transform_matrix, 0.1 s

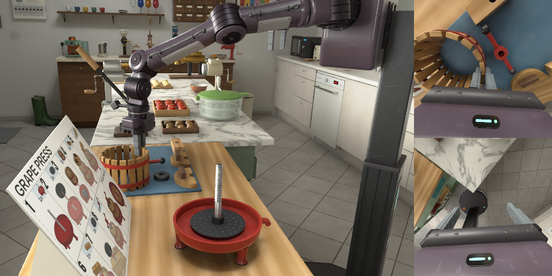R 422 -207 395, 0 0 -100, 0 -100 0, 110. L 542 537 90, 0 0 -100, 10 -99 0, 9. Base. Camera -253 1330 500, 53 -79 -31, -82 -56 3
right matrix: 1.000 0.000 -0.002 0.422 0.000 -1.000 -0.001 -0.207 -0.002 0.001 -1.000 0.395; gripper: 0.110
left matrix: 0.995 0.102 0.003 0.542 0.102 -0.995 0.000 0.537 0.003 0.000 -1.000 0.090; gripper: 0.009
base: 0.000 0.000 0.000

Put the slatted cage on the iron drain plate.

right matrix: 1.000 0.000 -0.001 0.422 0.000 -1.000 0.000 -0.207 -0.001 0.000 -1.000 0.395
left matrix: 0.995 0.104 0.003 0.540 0.104 -0.995 -0.003 0.537 0.003 0.003 -1.000 0.110; gripper: 0.000
